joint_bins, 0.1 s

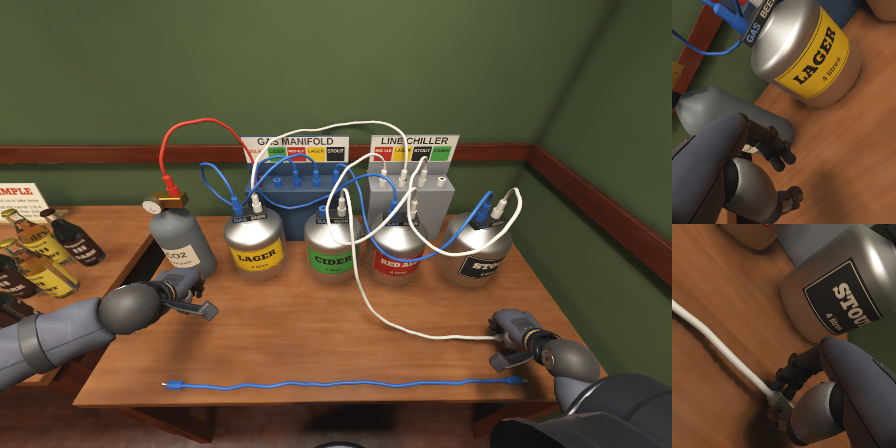R joints -36 13 39 121 28 -53 -16, 285 -503 35, 3 -25 -97, 98 -20 8, 12, tips 15 32 124, 24 60 125, 6 59 125, -10 41 57, -22 41 51. L joints 71 57 -94 120 27 -65 60, 522 219 150, 14 21 -97, -96 28 -8, 23, tips 15 -28 124, 24 -66 125, 7 -66 125, -10 -40 66, -21 -39 60. Torso joints 705. Base. Camera 130 -23 683, 71 -20 -68, -27 -96 0

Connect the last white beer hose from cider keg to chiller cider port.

126 132 134 137 139 117 134 0 128 128 128 128 128 128 128 128 128 128 128 128 128 128 128 128 128 128 128 128 128 128 60 128 128 128 128 128 128 128 128 128 128 128 128 128 128 128 128 128 128 128
